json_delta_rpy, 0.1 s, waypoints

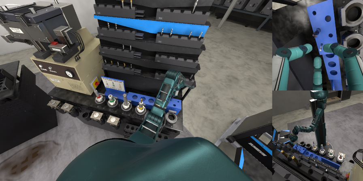R 291 -519 264, 7 -15 -99, 9 99 -14, 29, tips 0 -23 152, 20 11 152, -19 11 152. Base. Head -35 52. Camera 91 -44 835, 50 -35 -79, -57 -82 0

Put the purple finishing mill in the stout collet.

{"arm": {"position": {"x": -8.9, "y": -23.6, "z": -31.2}, "rotation": {"roll": 6.6, "pitch": 2.9, "yaw": -3.5}, "thumb": {"thumb_x": 0.0, "thumb_y": 0.5, "thumb_z": 0.0}, "index": {"index_x": 0.0, "index_y": 0.2, "index_z": 0.0}, "middle": {"middle_x": -0.2, "middle_y": -0.1, "middle_z": 0.0}}, "head": {"pan": 0.2, "tilt": 0.0}}
